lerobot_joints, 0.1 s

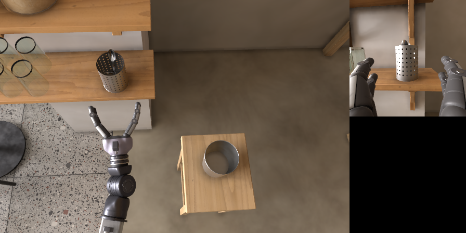R joints 12 48 48 135 -21 -43, 849 -111 1023, 96 5 26, 5 -100 0, 126, tips 18 -74 147, 18 74 147, -18 74 147, -18 -74 147. Torso joints 630. Camera 485 -249 1885, 36 -6 -93, -6 -100 4
{"j1.pos": 12.4, "j2.pos": 47.8, "j3.pos": 47.8, "j4.pos": 135.1, "j5.pos": -21.4, "j6.pos": -43.2, "grip.pos": 100, "thumb_x.pos": 18.4, "thumb_y.pos": -73.9, "thumb_z.pos": 146.7, "index_x.pos": 18.4, "index_y.pos": 73.7, "index_z.pos": 146.7, "middle_x.pos": -18.4, "middle_y.pos": 73.7, "middle_z.pos": 146.7, "ring_x.pos": -18.4, "ring_y.pos": -73.7, "ring_z.pos": 146.7, "t1.pos": 629.8}

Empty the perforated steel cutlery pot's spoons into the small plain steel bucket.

{"j1.pos": 12.2, "j2.pos": 49.4, "j3.pos": 49.3, "j4.pos": 135.3, "j5.pos": -21.2, "j6.pos": -43.4, "grip.pos": 100, "thumb_x.pos": 18.4, "thumb_y.pos": -72.4, "thumb_z.pos": 146.7, "index_x.pos": 18.4, "index_y.pos": 72.7, "index_z.pos": 146.7, "middle_x.pos": -18.4, "middle_y.pos": 72.7, "middle_z.pos": 146.7, "ring_x.pos": -18.4, "ring_y.pos": -72.7, "ring_z.pos": 146.7, "t1.pos": 630.3}
